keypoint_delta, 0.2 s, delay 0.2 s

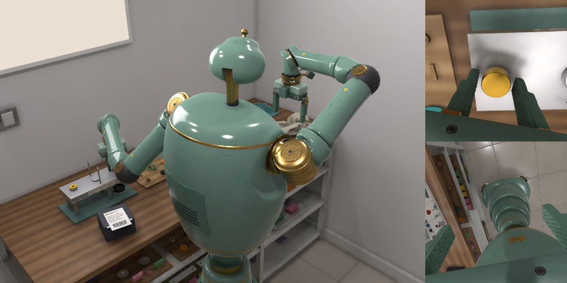R 257 667 1397, 0 100 0, 67 0 -74, 110. L -448 983 1569, 0 100 1, -89 0 -46, 42. Base. Camera 1113, -1 48 87, 100 3 0

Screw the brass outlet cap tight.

R500500500 L499499500549501467454501533
